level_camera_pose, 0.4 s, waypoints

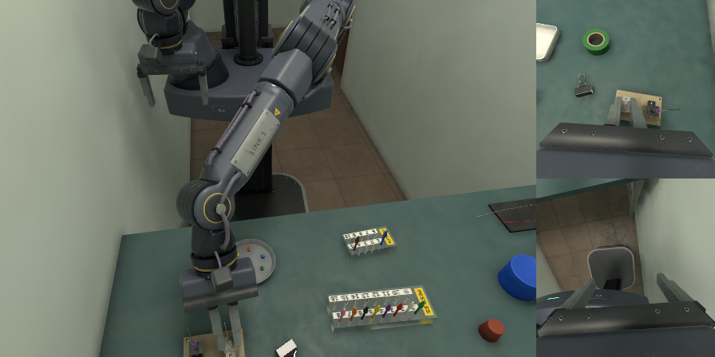R -206 413 663, 0 100 0, -100 0 -7, 110. L -64 556 191, 13 82 -56, -97 -1 -23, 14. Camera 599, 0 71 70, 100 0 0
R448603416500600500400500493110 L484639298513582444403499477014

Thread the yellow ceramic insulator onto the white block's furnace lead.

L483634318521582447407499463014
